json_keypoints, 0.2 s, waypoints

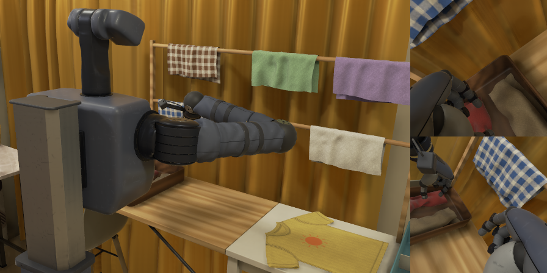R 496 7 247, 5 16 -99, 86 50 12, 44, tips 15 7 124, 15 88 125, 6 43 74, -10 41 66, -21 39 59. L 584 218 122, 3 -4 -100, -99 12 -4, 21, tips 16 -21 125, 15 -72 126, 6 -43 74, -10 -40 67, -21 -39 60. Base. Camera -715 -689 680, 86 43 -28, 46 -89 4
{"right": {"points": [490.6, -12.4, 364.9, 468.9, -9.3, 242.7, 523.6, 22.4, 250.4], "thumb": [15.3, 7.2, 124.4], "index": [15.2, 88.4, 125.3], "middle": [6.1, 43.5, 74.3], "ring": [-10.3, 40.6, 65.7], "little": [-21.0, 39.5, 59.4]}, "left": {"points": [580.3, 222.9, 242.0, 563.6, 220.4, 121.4, 604.7, 215.6, 122.9], "thumb": [15.5, -21.5, 124.9], "index": [15.1, -72.4, 125.7], "middle": [6.1, -43.4, 74.0], "ring": [-9.9, -40.0, 66.5], "little": [-21.1, -39.2, 59.9]}, "base": [0.0, 0.0, 0.000]}

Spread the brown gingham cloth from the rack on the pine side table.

{"right": {"points": [500.3, -19.3, 384.2, 484.3, -8.8, 262.5, 535.1, 13.2, 270.6], "thumb": [15.3, 17.2, 124.4], "index": [15.2, 80.4, 126.3], "middle": [6.1, 43.5, 73.3], "ring": [-10.3, 40.6, 64.7], "little": [-21.0, 39.5, 58.4]}, "left": {"points": [577.5, 226.6, 271.6, 563.6, 220.4, 150.8, 604.6, 215.7, 153.5], "thumb": [15.0, -21.4, 124.0], "index": [14.6, -72.1, 124.8], "middle": [6.0, -43.5, 73.6], "ring": [-9.9, -40.0, 66.6], "little": [-21.1, -38.5, 59.3]}, "base": [0.0, 0.0, -0.001]}
